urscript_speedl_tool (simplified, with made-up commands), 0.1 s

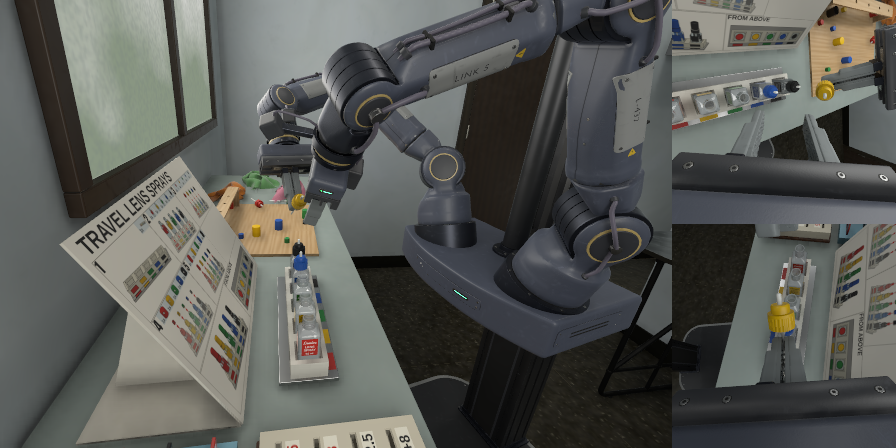R -69 214 633, 24 78 -58, -92 0 -39, 2. L -25 175 516, -23 80 55, 8 -55 83, 43. Base. Camera 410, 2 37 93, 100 -6 0

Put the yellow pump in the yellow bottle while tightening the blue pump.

right: speedl(in_tool([0.143, 0.012, 0.132, 0.01, 0.44, 0.01]), a=5)
right: rq_move(255)
left: speedl(in_tool([-0.005, -0.003, -0.062, -0.23, 0.04, -1.10]), a=5)
left: rq_move(155)
set_base([0.000, 0.000, 0.00])
